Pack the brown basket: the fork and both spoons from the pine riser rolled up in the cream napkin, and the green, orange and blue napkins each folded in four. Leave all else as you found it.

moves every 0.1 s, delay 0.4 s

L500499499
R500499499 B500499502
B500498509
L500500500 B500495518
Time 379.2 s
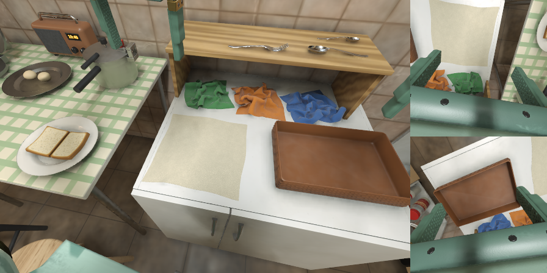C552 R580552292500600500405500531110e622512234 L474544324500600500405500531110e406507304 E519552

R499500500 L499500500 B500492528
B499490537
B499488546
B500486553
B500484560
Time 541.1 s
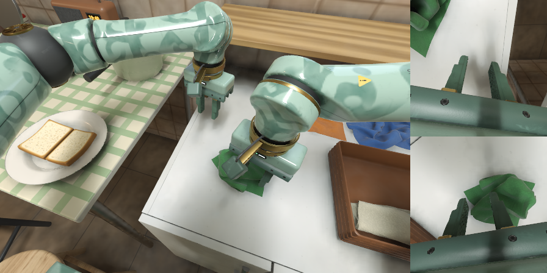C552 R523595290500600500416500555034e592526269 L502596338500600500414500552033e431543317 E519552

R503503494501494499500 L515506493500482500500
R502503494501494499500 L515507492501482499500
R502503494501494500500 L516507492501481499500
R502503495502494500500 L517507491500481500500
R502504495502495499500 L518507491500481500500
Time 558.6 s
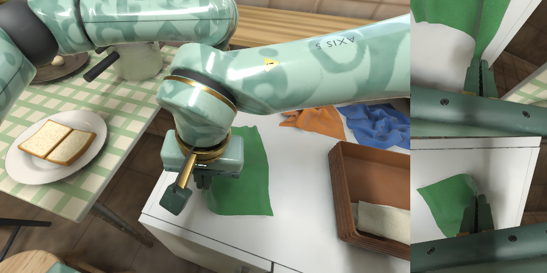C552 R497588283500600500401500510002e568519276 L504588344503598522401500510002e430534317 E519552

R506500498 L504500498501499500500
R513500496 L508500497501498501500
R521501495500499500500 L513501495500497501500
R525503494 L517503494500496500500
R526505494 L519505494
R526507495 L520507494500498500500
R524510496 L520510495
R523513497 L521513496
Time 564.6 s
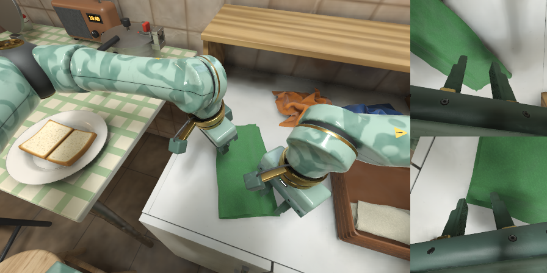C552 R534607282494600496450500587036e605536261 L508600313523596515444500583036e423548315 E519552

R499501501500514502500 L497505471502517495500
R499502501499514501500 L500507469501517495500
R499503501499514501500 L504509468501516496500
R499504500500511502500 L511512471501512497500
R499504500500508502500 L515512476500509498500
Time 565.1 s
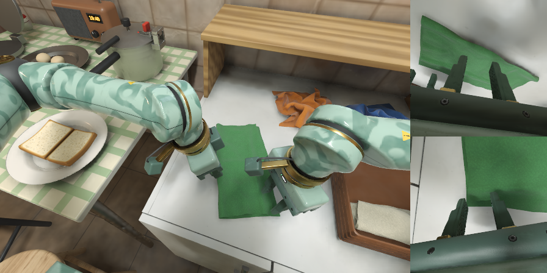C552 R534607283489599497476500597036e607540259 L505602298534593510472500596036e416554313 E519552

R499503500500505501500 L514510483500506499500
L509506489500503499500
L504503494
hold
R500500500
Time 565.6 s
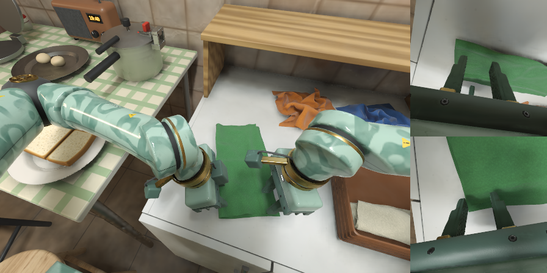C552 R534609283486599499496501600036e609544258 L509608284541591502495500600036e419562312 E519552

hold
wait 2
R500504500500501499500 L500503500
R500508500500501498500 L500508500
R500510500501500497500 L499511500500501501500
R500510500501499497500 L499510500
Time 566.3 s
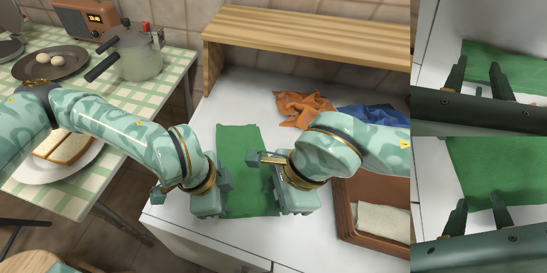C552 R534610283486599499497501600036e609544258 L511609282542591502496500600036e422564312 E519552

R500509500500500498500 L500509500500500501500
R500508501500500498500 L500508499
R500505500 L500505499
hold
hold
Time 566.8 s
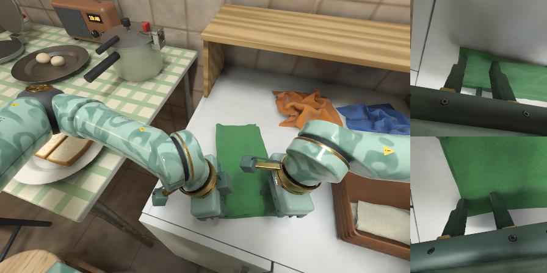C552 R534614284490599499497500600036e607546259 L511613282541591501497500600036e422567311 E519552

hold
R500503501500500500495 L499502501500500501495
R500503503 L499502503
R500503503499500500495 L500502504500500500495
R500503504 L500502505
R500503503500500500495 L500502505501500500495
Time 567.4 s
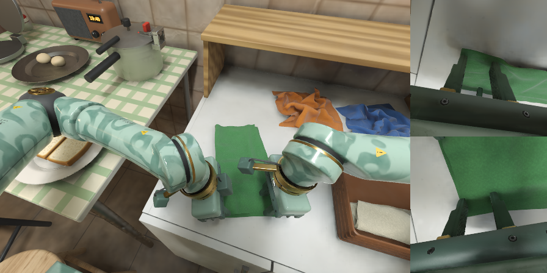C552 R534615284491600500497500600036e606546261 L511615282541591501497500600033e422568310 E519552

R500503504 L500502505
R500503503500500500495 L500502505501500501495
R500503504 L500502505
R500503504500500501495 L500502505500499500495
R500503504 L500502504
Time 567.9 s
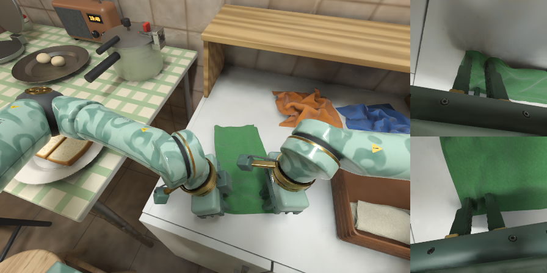C552 R534615286492600500497500600021e605546261 L511615283541591501497500600021e421568310 E519552

R500503502500500500497 L500502503500500500496
hold
R500503500500500500497 L500502501501500501497
hold
L500502500500500500500
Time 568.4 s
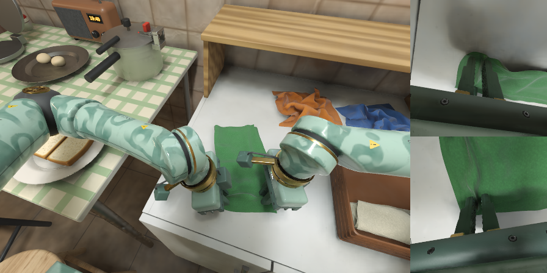C552 R534615288491600500497500600007e605546262 L511615286541591501497500600007e420567310 E519552

hold
R500503500500500500497 L500502500500500500497
R500503499500500500533
R500503495
R501503490 L500502500500500500504
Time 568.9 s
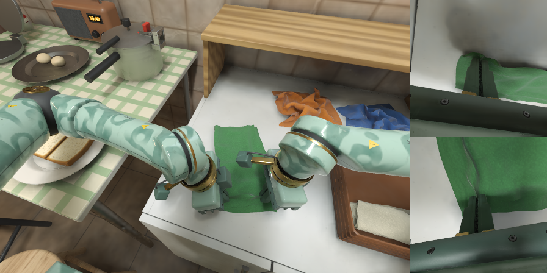C552 R534615288492600500497500600002e605546262 L511615286541591501497500600002e420567310 E519552

R501503490
R500503492
R500503495
hold
hold
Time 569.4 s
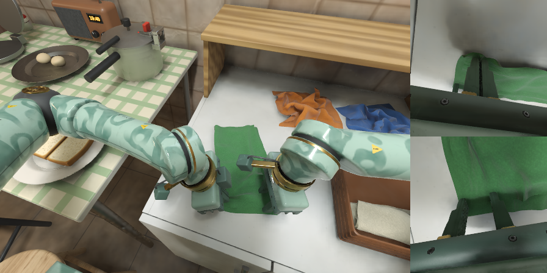C552 R534615285492600500497499600035e605546261 L511615286541591501497500600002e420567310 E519552

R500499498
R500496499
R502495501
R504495502500501500500
R505498501
R504502501499501500500
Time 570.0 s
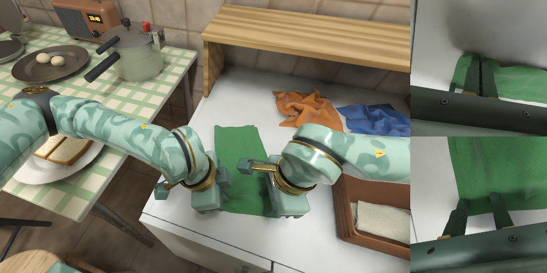C552 R534615284492600500497500600035e606546261 L511615286541591501497500600002e420567310 E519552

R502506500
R501507500
R500505500
hold
hold
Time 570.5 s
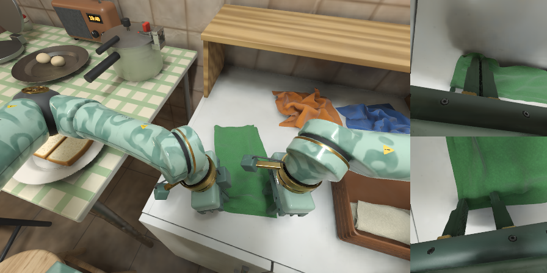C552 R535614284492600500498500600035e607545260 L511615286541591501497500600002e420567310 E519552

R500502501500500500495
R500502503
R500502503500500500495
R500502503
R500502503500500500495
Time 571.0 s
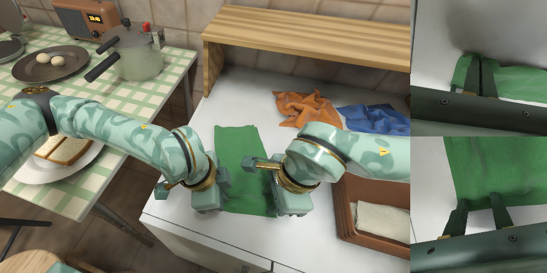C552 R536615285492600500499500600035e607546260 L511615286541591501497500600002e420567310 E519552

R500502504
R500502504500500500495
R500503504
R500503504500500500495
R500502503
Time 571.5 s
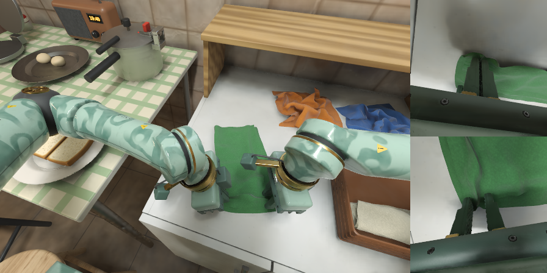C552 R536615286492600500499500600020e607546260 L511615286541591501497500600002e420567310 E519552

R500502502500500500497
hold
R500503500500500500497
hold
R501503500
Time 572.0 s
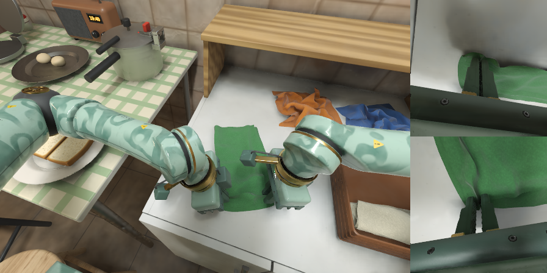C552 R535615288492600500499500600004e606546261 L511615286541591501497500600002e420567310 E519552

hold
R501502500 L500501500
R500498500500499500504 L500497501500499501500
R500492501500498500500 L500492501500498501500
R500487501500498500500 L500487501
R500485501500498500500 L499485501500498500500
R499485501500497500500 L499485502500498500500
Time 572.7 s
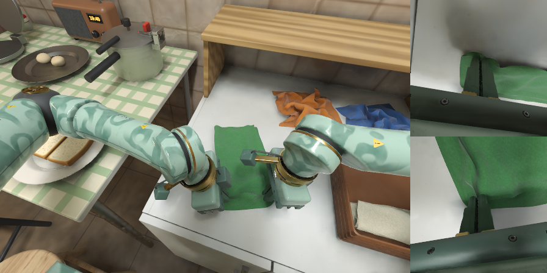C552 R536615288492600500499500600002e606546261 L511615286541591501497500600002e420567310 E519552

R499485502500497500500 L500485502500498500500
R500487501500498500500 L500486502500498500500
R500489501500498500500 L500489501
R500493500 L500493501
hold
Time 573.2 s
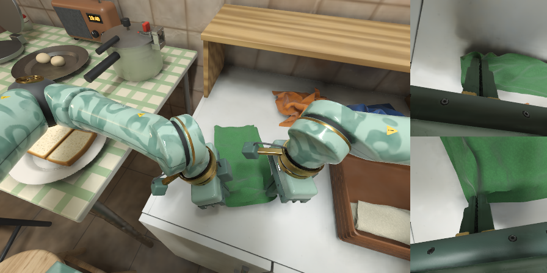C552 R535608289492600500494500600002e606542260 L511608287540592503493500600002e421563312 E519552

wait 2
L500500499
hold
E494500
E477501
E451503
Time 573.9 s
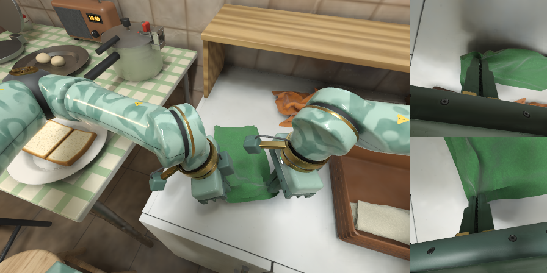C552 R535605289492600499492500600002e606539261 L511604287540592503492500600002e421559313 E519552

E420505
E391507
E367509
E348510
E336510
E332510
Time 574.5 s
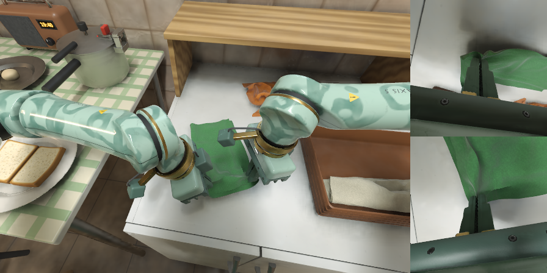C553 R525605294492600498476500597002e599539278 L501604288539592510476500597002e408559299 E509552

E336510
E347510
E366509
E390507
E420505
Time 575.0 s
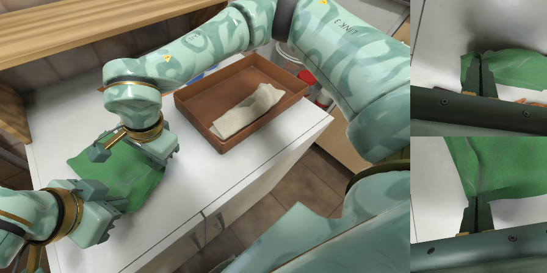C556 R464603290496600492410500543002e524538337 L453603268517592536410500543002e386558204 E459556

E453503
hold
hold
hold
hold
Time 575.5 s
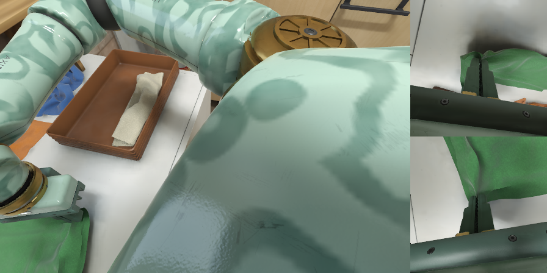C558 R434603260501600492401500485002e458537333 L438602236494592540401500485002e419557145 E424558

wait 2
E502500
E515500
E541501
E574502
E606503
E632504
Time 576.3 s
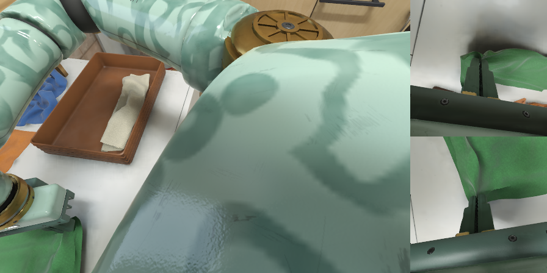C558 R432603255502600492403500478002e450537329 L438602231491592539403500478002e425557139 E420558

E648504
E653504
E646504
E629503
E602503
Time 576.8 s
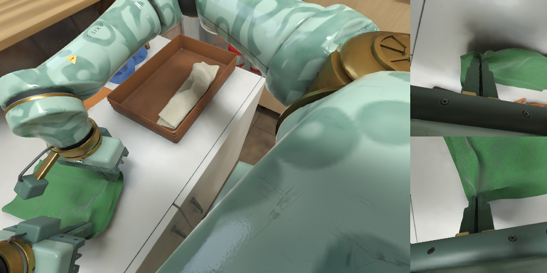C559 R448602279499600492401500516002e492536340 L443601255507592540401500516002e397556174 E443559

E568502
hold
hold
hold
hold
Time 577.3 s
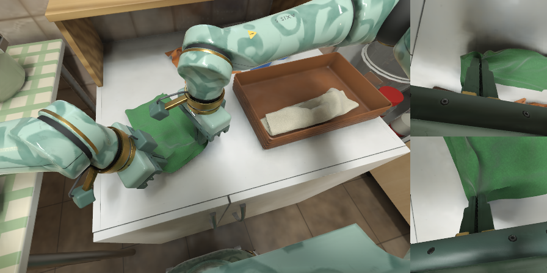C560 R498602301493600495441500581002e573536313 L478601286533592524441500581002e388556262 E487560

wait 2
R500498500 L500499500
R498494502 L499494502
R497488504 L497488505
R496480508 L496479508500499500500
R495473511500499500500 L496473511
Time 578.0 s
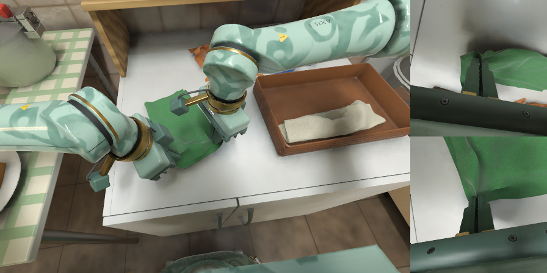C560 R504602301493600495448500586002e580536306 L483601288534592521448500586002e391556271 E492560

R495469513500498500500 L496469512500498500500
R496467515500498500500 L496467513500498500500
R497467515500498500500 L497467512500498500500
R498467516500497500500 L499467512500497500500e502480504
R502468516500495500500 L504468511500495500500
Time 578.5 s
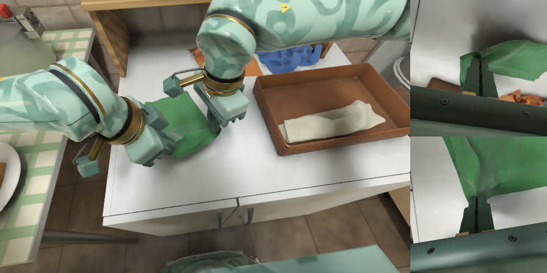C560 R502592305493600495448500585002e579531307 L481592292534592521447500585002e390550272 E492560

R505468516500494500500 L508468511500494500500
R509469516501493500500 L513468510501493500500
R512470516501492500500 L516469510501491500500
R514471517500490500500 L520471510501490500500
R515472516500489500500 L522472510500489500500
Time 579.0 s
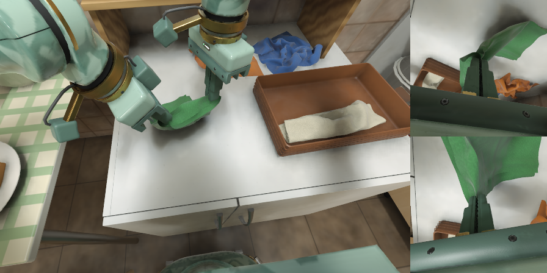C560 R501575313493600494442501582002e577521305 L481574298533592523442500582002e391537274 E492560

R516474515500488500500 L523473509500488499500
R516475514500487500500 L524474507500487499500
R515476514500486500500 L525476506500486499500
R515478513501486500500 L525478506500486500500
R514481511501485499500 L524480505500486500500
